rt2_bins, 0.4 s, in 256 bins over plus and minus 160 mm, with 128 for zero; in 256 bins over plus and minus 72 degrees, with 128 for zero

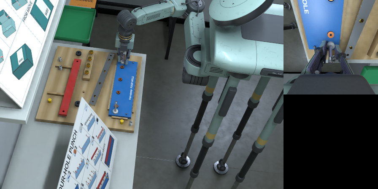R 558 -154 880, 0 0 -100, 100 1 0, 23. Base. Camera 483 1234 2311, -2 -64 -77, -99 -9 10

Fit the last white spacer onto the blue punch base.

0 128 128 128 128 128 128 185 128 128 128
